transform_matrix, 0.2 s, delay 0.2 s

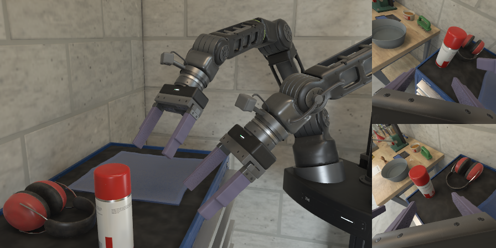R 690 -56 180, 65 18 -73, 24 -97 -3, 92. L 668 92 126, 70 -22 -68, -26 -96 4, 96. Camera 963 579 408, -47 -85 -25, -87 49 0
right matrix: 0.719 0.236 0.653 0.690 0.153 -0.971 0.183 -0.056 0.678 -0.031 -0.735 0.180; gripper: 0.092
left matrix: 0.667 -0.263 0.697 0.668 -0.150 -0.964 -0.221 0.092 0.730 0.043 -0.683 0.126; gripper: 0.096

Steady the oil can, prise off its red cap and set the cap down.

right matrix: 0.542 0.304 0.784 0.730 0.166 -0.953 0.256 -0.013 0.824 -0.009 -0.566 0.203
left matrix: 0.449 -0.333 0.829 0.702 -0.147 -0.943 -0.299 0.060 0.881 0.013 -0.473 0.133
